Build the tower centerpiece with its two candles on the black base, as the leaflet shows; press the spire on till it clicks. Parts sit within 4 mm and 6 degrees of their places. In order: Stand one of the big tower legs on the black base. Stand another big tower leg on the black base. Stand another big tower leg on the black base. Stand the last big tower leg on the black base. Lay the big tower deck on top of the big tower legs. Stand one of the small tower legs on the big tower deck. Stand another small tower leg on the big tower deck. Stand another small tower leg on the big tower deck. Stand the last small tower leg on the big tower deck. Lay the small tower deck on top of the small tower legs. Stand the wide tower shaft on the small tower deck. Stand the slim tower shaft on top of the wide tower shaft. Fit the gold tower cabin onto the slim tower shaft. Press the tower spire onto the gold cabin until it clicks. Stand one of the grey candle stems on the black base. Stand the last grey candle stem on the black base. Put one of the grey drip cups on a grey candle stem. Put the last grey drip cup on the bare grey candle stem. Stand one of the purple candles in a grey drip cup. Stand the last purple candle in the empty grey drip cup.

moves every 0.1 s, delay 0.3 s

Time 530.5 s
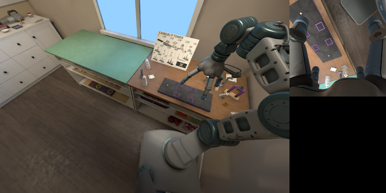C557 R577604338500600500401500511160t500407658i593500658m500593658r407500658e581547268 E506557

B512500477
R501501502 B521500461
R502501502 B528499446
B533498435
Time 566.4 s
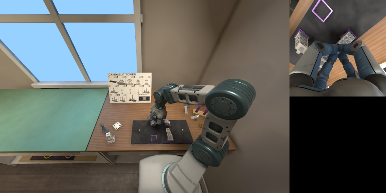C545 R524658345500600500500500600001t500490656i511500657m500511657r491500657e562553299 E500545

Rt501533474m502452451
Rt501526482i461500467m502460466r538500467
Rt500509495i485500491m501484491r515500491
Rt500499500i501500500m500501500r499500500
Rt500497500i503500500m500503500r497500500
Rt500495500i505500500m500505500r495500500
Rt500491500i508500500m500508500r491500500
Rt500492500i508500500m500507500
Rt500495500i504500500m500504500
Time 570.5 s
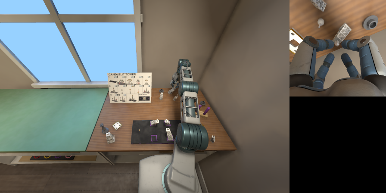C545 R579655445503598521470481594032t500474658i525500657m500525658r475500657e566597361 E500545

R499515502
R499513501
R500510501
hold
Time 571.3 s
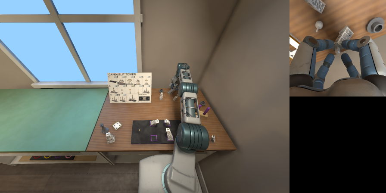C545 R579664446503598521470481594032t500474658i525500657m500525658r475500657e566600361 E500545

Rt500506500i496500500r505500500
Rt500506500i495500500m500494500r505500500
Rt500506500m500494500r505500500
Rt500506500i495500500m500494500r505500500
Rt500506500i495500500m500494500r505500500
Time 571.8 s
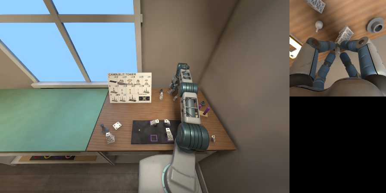C545 R579664446503598521470481594018t500482658i521500657m500519658r480500658e566600361 E500545

Rt500506500i495500500m500494500r505500500
Rt500502499i495500500m500499499r505500500
Rt500501499i495500500r506500500
Ri495500500r500500499
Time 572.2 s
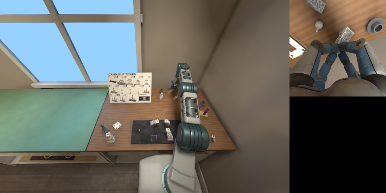C545 R579664446503598521470481594007t500488658i516500657m500514658r485500658e566600361 E500545

Rt500502499i499500500m500497499r502500499
Rt500515491i480500487m500477487r523500486
Rt500526483i465500473m500463473r538500472
R500498500t500528481i462500469m500461470r540500469
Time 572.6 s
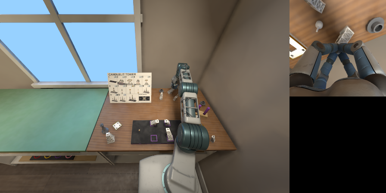C545 R579664446503598521470481594008t500488658i512500658m500515658r486500658e566600361 E500545

R501494500i464500471m500464472r538500470
R500489500
R500486500
R500487500
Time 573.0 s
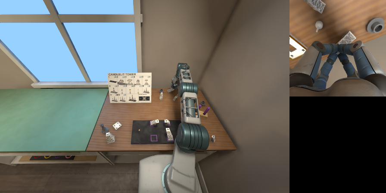C545 R579663446503598520470481594002t500490657i510500657m500511657r489500657e566600361 E500545

Rt500528479i460500465m500460466r542500464
Rt500531476i457500460m500456461r545500458
Rt500534472i454500453m500453454r548500451
Rr548500452
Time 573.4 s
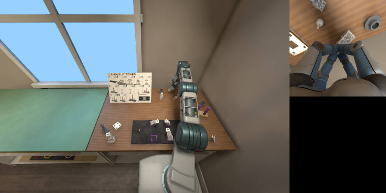C545 R579658446503598521470481594002t500490657i510500657m500511657r489500657e565599362 E500545

R499494499500499500500
R499484498499497499500i454500454
R496476491499495499500e501485493
R490474479499492499500e508461478
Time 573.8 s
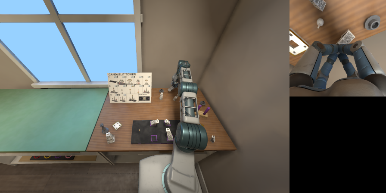C545 R579657446503598521470481594001t500491656i510500656m500511657r489500657e565599361 E500545

R487471468499490499500
R483470461498489499500
R479472459497488499500
R480473458497488499500
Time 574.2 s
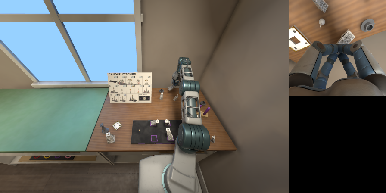C545 R576648440503598520461483591001t500491656i510500656m500511657r489500657e567586354 E500545

R481473458497488499500
R480474458497488499500
R479476457497488499500
R479477456497488499500
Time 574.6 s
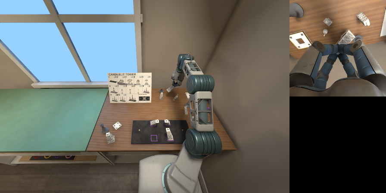C545 R567635421502598517444487582001t500491656i510500656m500511657r489500657e567569337 E500545

R479479455497488499500
R478481455497487499500
R478484455497488500500
R478486454497488500500
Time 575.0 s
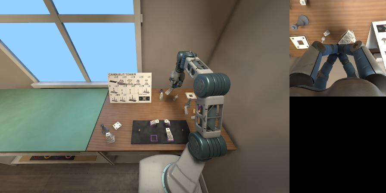C545 R559625401501599515430490571001t500491656i510500656m500511657r489500657e566559320 E500545

R478489453498488499500
R477492453498488499500
R476495452497487500500
R477499452497487500500
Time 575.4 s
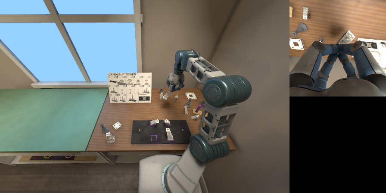C545 R551620384500599513420493559001t500491656i510500656m500511657r489500657e567553303 E500545

R477503453497488500500
R477508453497488500500
R477514455497488500500t500533473i454500452m500454455r548500451
R479520457498488500500
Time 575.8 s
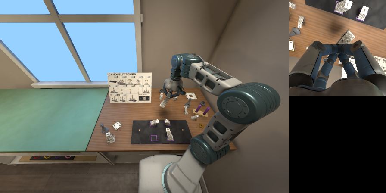C545 R541619363499599511410495543001t500491656i510500656m500511657r489500657e571551289 E500545

R480528461498488500500
R482535466497487500500
R485540471497487500500
R487542475498488501500
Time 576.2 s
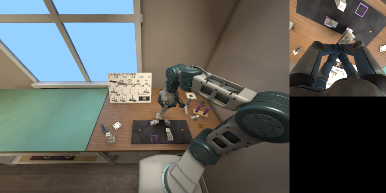C545 R531628342498600508403496525001t500491656i510500656m500511657r489500657e577551282 E500545

R490540479498490501500
R492535484498491501500
R494529490499493501500
R497522495499495500500
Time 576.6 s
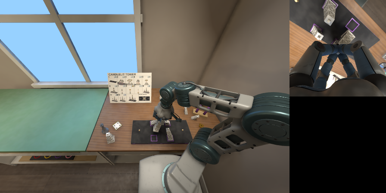C545 R526643332497600506400497509001t500491656i510500656m500511657r489500657e577551284 E500545

R499514498
R500506500
Rt500532475i455499455m499455458r547499453
Rt500527481i460499464m499460467r542499463
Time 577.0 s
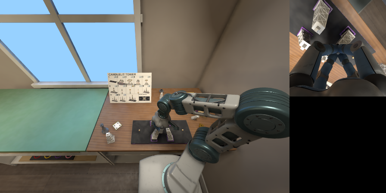C545 R524655328497600503400497500001t500491656i510500656m500511657r489500657e573551287 E500545

Rt500524484i464499470m499464473r538499469
R500500500i464499470m499464473r538499469
R501501499501500501500i464499470m499464473r538499469
R501502499
R500502500
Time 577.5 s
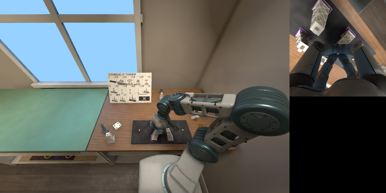C545 R524656328497600503400497500002t500490657i510500656m500511657r489500657e573551287 E500545

R500503500
R500504500
R500504500
R500504500
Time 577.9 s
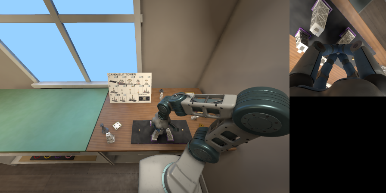C545 R524657328496600504400496500002t500490657i510500656m500511657r489500657e573551287 E500545

hold
hold
Ri463499469m499464472r539499468
hold
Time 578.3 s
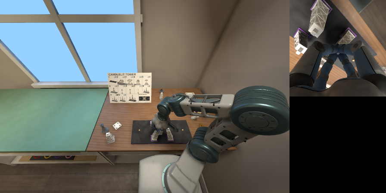C545 R524658328496600504400496500002t500490657i510500656m500511657r489500657e572551288 E500545

hold
R500500500t500514492i478499485m499478487r524499485
Rt500501499i498500499m500498499r502500499
Rt500498500i502500500m500502500r498500500
Rt500496500i504500500m500504500r496500500
Rt500492499i508500499m500508499r492500499
Rt500491500i509500500m500509500r491500499
Rt500494501i506500501m500505500r494500500
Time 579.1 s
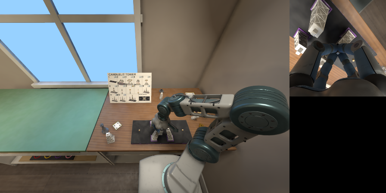C545 R524658328496600504400496500008t500487657i513500657m500514657r486500658e572551288 E500545

Ri502500501r498500500
R500495500m500499500
R500485500
R504476504501501500500t500489500i511500500m500511500r489500500
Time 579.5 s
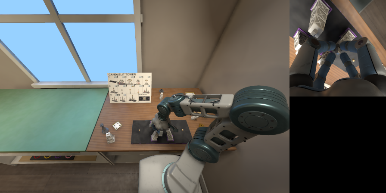C545 R524658328496600504400496500023t500479658i521500657m500521657r479500657e572551288 E500545

R511472512502504500500t500477500i523500500m500523500r477500500
R519473522503506500500t500467500i533500500m500533500r467500500
R527479532505506500500t500464500i538500500m500538500r462500500
R532485538505507500500t500463500i540500500m500539500r461500500
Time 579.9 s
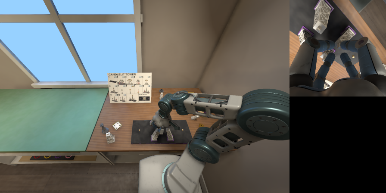C545 R527648332496600507400496504052t500464658i534500658m500535658r465500658e577551283 E500545

R534489539505508500500t500463499i540500499m500540499r460500499
R534492540506508500500t500473499i531500499m500530499r470500499
R534495540506507500500t500484499
R535497540506507500500
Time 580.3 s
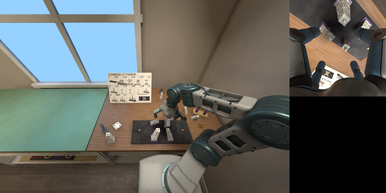C545 R541642348496599514401494514146t500416658i581500659m500581658r419500658e577551280 E500545

R535499541506507501500e499500516
R535501541506508501500e501502519
R535502540506508501500
R534503541506507501500
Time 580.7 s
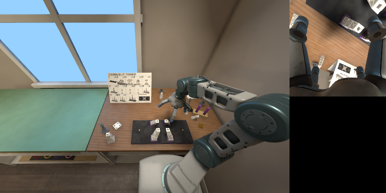C545 R556640365497598521403492524160t500406658i594500658m500593657r407500657e575551285 E500545

R534504541506507501500
R534504541506507501500
R534505541507507502500
R533506541507507502500
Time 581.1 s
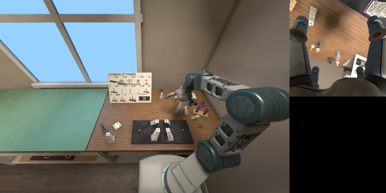C545 R571641383498596529406488533160t500406658i594500658m500593657r407500657e576552295 E500545

R535507540506507502500
R534508541506507502500
R533509541506507502500
R532510541506507502500
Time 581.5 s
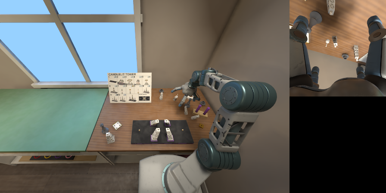C545 R584643398498593536410483540160t500406658i594500658m500593657r407500657e580557307 E500545

R532511540506507503500
R533512540507507503500
R533514540507507503500
R532516540506507503500
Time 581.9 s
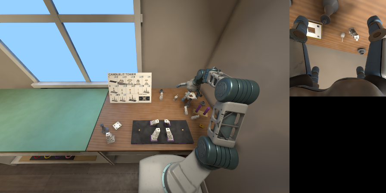C545 R599647415499590543415476548160t500406658i594500658m500593657r407500657e586564321 E500545

R531518540506506503500
R530520538507506503500
R529522536507506503500
R525523533506506503500
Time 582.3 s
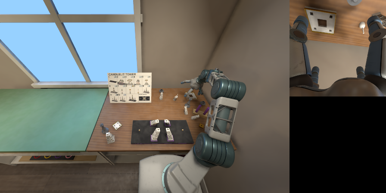C545 R614653432499587550422469553160t500406658i594500658m500593657r407500657e593577334 E500545

R519523528505505503500
R513521519504504502500
R506519510503502501500
R500514505502501501500
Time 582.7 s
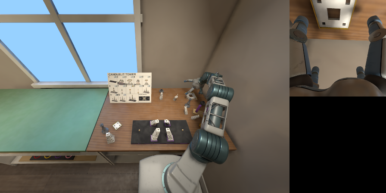C545 R626664446500582557428460557160t500406658i594500658m500593657r407500657e599594344 E500545

R498507502
R499502501
hold
hold
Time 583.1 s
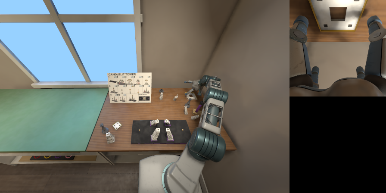C545 R627668448500581559430458557160t500406658i594500658m500593657r407500657e600599346 E500545

hold
R499505501
R500510503
R500513504
R500512504
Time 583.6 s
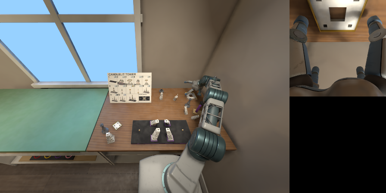C545 R627669448500581559430458557160t500406658i594500658m500593657r407500657e600600346 E500545

R500510504
R500508503t500501500i498500500m500498501r502500501
R499505501t500505502i493500503m500492503r508500503
R500503499t500505500i496500500m500496500r504500500
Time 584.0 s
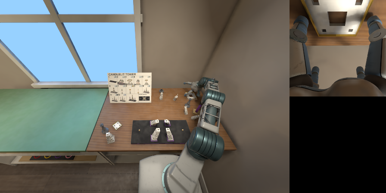C545 R627675450500581559430458557160t500406658i594500658m500593657r407500657e600605348 E500545

Rt500503501i495500502m500495502r505500502
R500502499t500506502i490500503m500491503r509500503
R500502499t500512503i481500504m500481504r518500504
R500503499t500513503i481500504m500481504r519500504
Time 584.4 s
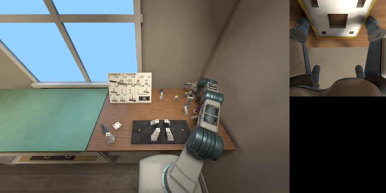C545 R627676450500581558429459558158t500410659i589500659m500587659r413500659e599606348 E500545

R499503500r514500502
R498503500t500511502i486500502m500493500r508500500
Rt500510502
hold
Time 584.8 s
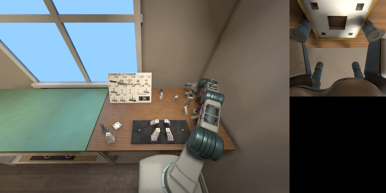C545 R627676450500581558429459558136t500415660i582500661m500569663r430500663e600605348 E500545

hold
R499503500
R499502500
R499498500
R499493500
R499485500
R500481500e501493496
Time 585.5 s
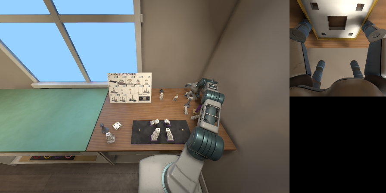C545 R627676449500581558429459558132t500415659i582500660m500566663r434500663e600605348 E500545

R500487500
hold
hold
hold
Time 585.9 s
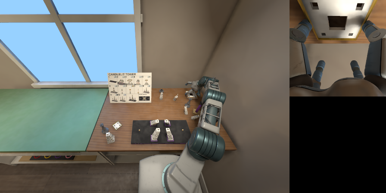C545 R627670450500581559430458558132t500415659i582500660m500566663r434500663e600603347 E500545

R500489499
R498477497
R492465491
R485459484
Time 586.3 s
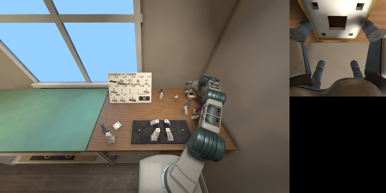C545 R627669449500581559430458557132t500415659i582500660m500566663r434500663e600602346 E500545

R480456478
R476458475
R472463471499499500500
R468470466
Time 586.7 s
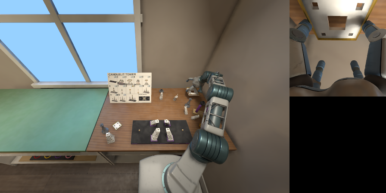C545 R620650442500581559430458557132t500415659i582500660m500566663r434500663e597585339 E500545

R465477463e484466462
R463484461e485472461
R463490460498499500500
R462495459
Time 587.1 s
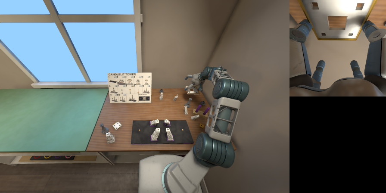C545 R608639430500581559429458557132t500415659i582500660m500566663r434500663e590568324 E500545

R461498460
R461500459
R462501459
R461501460i486499502
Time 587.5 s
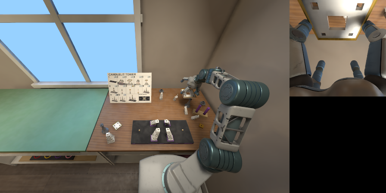C545 R590636410500581559429459557132t500415659i582500660m500566663r434500663e583558307 E500545

R461500460i486499502
R461500460498499500500i486499502
R461501460i486499503
R461501460i486499503
